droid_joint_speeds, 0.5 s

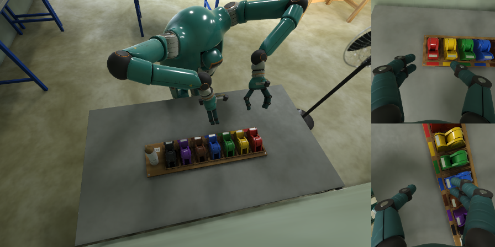R joints 122 92 -110 133 95 -52 104, 402 -228 171, 29 24 -93, 73 -68 5, 69, tips 0 -44 146, 12 43 147, -12 43 147. L joints 120 47 -103 116 -124 47 -5, 507 -28 182, 58 -36 -73, -52 -85 1, 70, tips 0 44 146, 12 -43 147, -12 -43 147. Torso joints 473. Base. Camera 645 -653 879, -37 34 -87, 65 76 3

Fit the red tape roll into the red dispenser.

done
